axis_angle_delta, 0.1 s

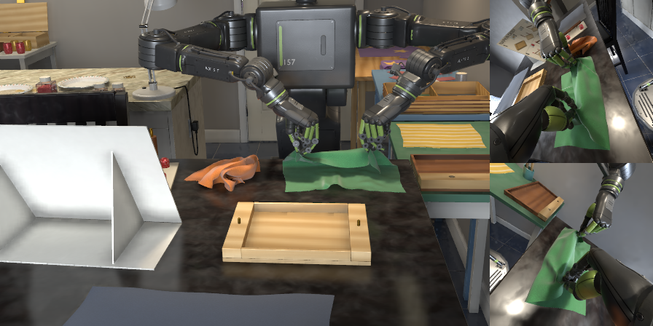R 417 5 979, -1 1 -100, 8 100 1, 0, tips 14 38 124, 24 46 124, 5 47 123, -10 42 56, -22 42 51. L 411 186 982, 0 0 -100, -38 93 0, 0, tips 18 -57 118, 24 -65 125, 4 -33 117, -10 -43 56, -22 -42 51. Base. Camera 1840 70 1482, -93 -14 -35, -13 99 -4

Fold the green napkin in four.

right position: 3.3 0.0 -1.4; rotation: 0.40 -0.85 -0.34 0.2; thumb: 0.5 3.3 -1.6; index: -0.6 -1.5 -0.8; middle: -0.1 -1.2 -0.7; ring: 0.0 -0.1 0.0; little: 0.0 0.0 0.0
left position: 3.0 0.1 -1.4; rotation: 0.07 -0.98 0.19 0.3; thumb: 0.1 -1.5 -0.9; index: -0.2 1.3 -0.4; middle: 0.0 0.1 -0.1; ring: 0.0 0.0 0.0; little: 0.0 0.0 0.0
base: 0.0 0.0 0.0
